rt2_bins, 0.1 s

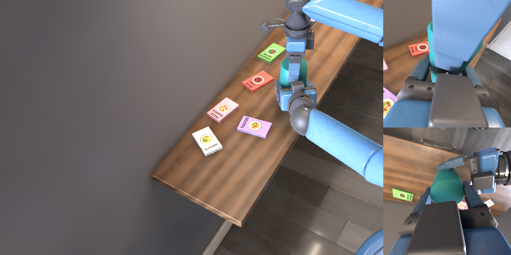R 582 -28 145, 0 0 -100, -55 83 0, 75. L 582 -27 79, 64 -69 -34, -73 -68 0, 76. Base. Camera 107 727 903, 54 -40 -74, -70 -70 -13

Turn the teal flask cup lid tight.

0 128 128 128 128 128 128 24 128 128 128 128 128 128 90 128 128 128
